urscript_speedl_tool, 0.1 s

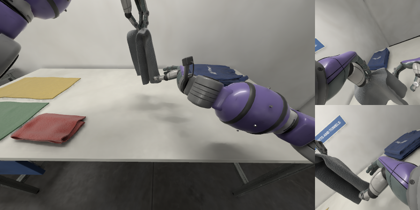R 17 186 422, -80 28 52, 54 -4 84, 64, tips 14 7 124, 21 86 125, 4 86 125, -13 86 122. L -59 30 476, 25 95 18, -78 31 -54, 5, tips 12 -39 123, 21 -58 125, 4 -59 125, -12 -54 122. Base. Head 0 40. Camera 1169, 0 64 76, 100 0 0

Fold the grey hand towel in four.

speedl(in_tool([0.000, -0.001, 0.077, 0.00, 0.00, 0.00]), a=5) # right
rq_move(84) # right
set_thumb([0.000, 0.000, 0.000]) # right
set_index([0.000, 0.000, 0.000]) # right
set_middle([0.000, 0.000, 0.000]) # right
set_ring([0.000, 0.000, 0.000]) # right
speedl(in_tool([0.000, 0.000, 0.000, 0.00, 0.00, 0.00]), a=5) # left
rq_move(253) # left
set_thumb([0.000, 0.000, 0.000]) # left
set_index([0.000, 0.000, 0.000]) # left
set_middle([0.000, 0.000, 0.000]) # left
set_ring([0.000, 0.000, 0.000]) # left
set_base([0.000, 0.000, 0.00])
set_head([0.00, 0.00])
